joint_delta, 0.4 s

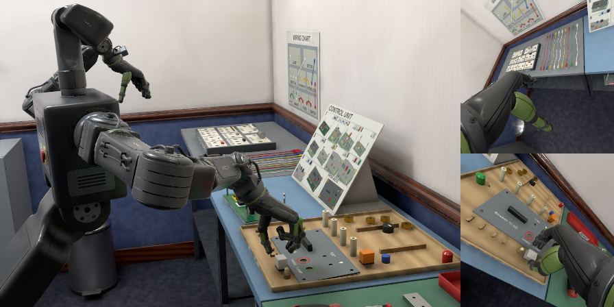R joints 73 89 -90 132 43 -62 70, 382 -359 64, -2 -1 -100, 97 -23 -2, 33, tips 15 23 124, 24 71 125, 6 71 125, -10 40 67, -21 39 59. L joints 108 104 -65 117 86 -99 29, 298 500 322, 0 0 -100, -94 -35 0, 96, tips 15 12 123, 21 -106 124, 4 -106 125, -13 -107 122, -28 -104 102. Torso joints 358. Base. Camera -176 -1339 579, 40 88 -25, 90 -42 -5

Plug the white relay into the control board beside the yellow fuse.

R472492482477460534519500t500500500i500500500m500500500r500499499l499500500 B500500500
